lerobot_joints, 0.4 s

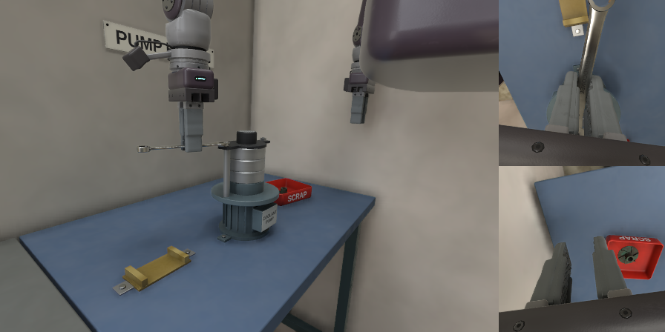R joints 39 9 40 122 1 9 -39, 252 -341 249, 0 0 -100, 1 100 0, 26. L joints -7 30 33 100 0 17 -104, 407 144 207, 0 0 -100, 93 -36 0, 12. Torso joints 857. Base. Camera 56 447 276, 58 -79 -23, -80 -60 3
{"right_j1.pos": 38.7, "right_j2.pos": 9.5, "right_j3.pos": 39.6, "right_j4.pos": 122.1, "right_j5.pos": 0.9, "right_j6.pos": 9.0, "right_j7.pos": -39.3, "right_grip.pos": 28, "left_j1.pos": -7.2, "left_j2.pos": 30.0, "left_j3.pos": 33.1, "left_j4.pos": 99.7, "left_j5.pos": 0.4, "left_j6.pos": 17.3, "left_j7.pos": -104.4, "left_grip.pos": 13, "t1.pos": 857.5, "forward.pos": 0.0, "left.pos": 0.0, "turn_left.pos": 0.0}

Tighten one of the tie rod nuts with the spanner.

{"right_j1.pos": 38.7, "right_j2.pos": 9.4, "right_j3.pos": 39.6, "right_j4.pos": 122.1, "right_j5.pos": 0.9, "right_j6.pos": 8.9, "right_j7.pos": -39.3, "right_grip.pos": 28, "left_j1.pos": -8.3, "left_j2.pos": 29.8, "left_j3.pos": 33.2, "left_j4.pos": 100.0, "left_j5.pos": 0.6, "left_j6.pos": 17.2, "left_j7.pos": -103.5, "left_grip.pos": 0, "t1.pos": 857.5, "forward.pos": -0.2, "left.pos": -0.2, "turn_left.pos": 0.0}
